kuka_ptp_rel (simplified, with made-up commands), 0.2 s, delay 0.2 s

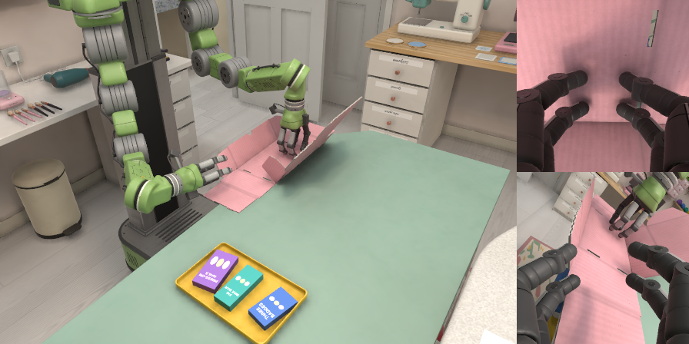R joints 32 14 16 76 156 -160 40, 499 -193 860, 11 98 -19, 76 4 65, 50, tips 18 -33 147, 18 33 147, -18 33 146, -18 -33 146. L joints -13 13 67 31 56 -142 -21, 578 78 818, 1 0 -100, 0 100 0, 30, tips 18 23 146, 18 -23 146, -18 -22 147, -18 23 146. Torso joints 571. Base. Camera 1199 -887 1517, -52 64 -57, 79 61 -3

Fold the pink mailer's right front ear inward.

R: PTP_REL {A1 0.51, A2 -2.77, A3 2.61, A4 -2.87, A5 -0.11, A6 -1.12, A7 -2.44}
R: GRIP(49.4)
L: PTP_REL {A1 0.00, A2 -0.55, A3 -2.71, A4 1.80, A5 -2.10, A6 2.86, A7 -2.10}
L: GRIP(30.2)
L: SET_thumb({thumb_x 1.0, thumb_y -0.1, thumb_z 0.0})
SET_torso({t1 18.0})
